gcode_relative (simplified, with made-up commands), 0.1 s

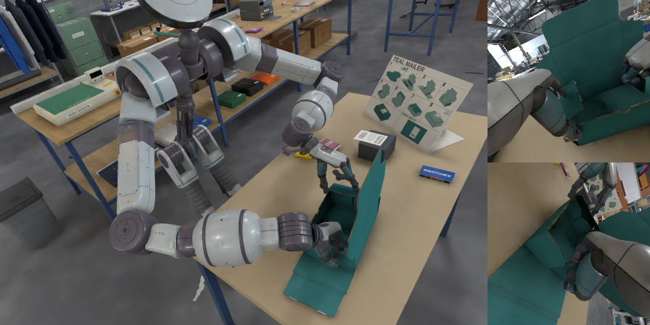R 772 -139 840, 42 7 -90, -14 99 1, 0, tips 23 47 132, 28 66 135, 9 56 79. L 651 81 892, 37 -14 -92, -91 -23 -33, 59, tips 21 -4 155, 21 -115 156, 9 -53 89. Base. Camera 1048 -662 1673, -61 52 -60, 73 67 -17

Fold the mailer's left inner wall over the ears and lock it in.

T1 G91 G1 X0.0 Y0.0 Z0.0 A0.0 B0.0 C0.0 S0.1
T2 G91 G1 X1.6 Y-2.7 Z-0.5 A1.3 B0.3 C-0.2 S39.9
T2 M100 (thumb) 0.0 -1.3 -0.3
T2 M100 (index) 0.1 1.7 -0.3
T2 M100 (middle) 0.0 0.3 -1.2
